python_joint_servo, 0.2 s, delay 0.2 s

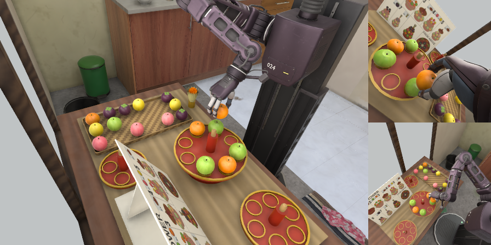R joints 115 23 -115 135 63 -81 120, 405 -21 185, 0 0 -100, 100 -8 0, 47, tips 13 9 105, 20 69 106, 5 69 105, -9 35 48, -18 34 44. Torso joints 647. Base. Camera 903 325 659, -51 -53 -67, -75 66 6
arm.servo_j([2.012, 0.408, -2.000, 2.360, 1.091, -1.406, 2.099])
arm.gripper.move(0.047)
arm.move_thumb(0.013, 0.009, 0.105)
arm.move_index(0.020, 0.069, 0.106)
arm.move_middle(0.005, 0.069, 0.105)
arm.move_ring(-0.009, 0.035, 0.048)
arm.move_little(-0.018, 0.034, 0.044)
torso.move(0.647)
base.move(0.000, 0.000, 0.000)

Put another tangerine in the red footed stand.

arm.servo_j([2.059, 0.022, -2.159, 2.202, 1.145, -1.282, 2.439])
arm.gripper.move(0.032)
arm.move_thumb(0.013, 0.017, 0.104)
arm.move_index(0.020, 0.065, 0.105)
arm.move_middle(0.005, 0.066, 0.105)
arm.move_ring(-0.009, 0.035, 0.049)
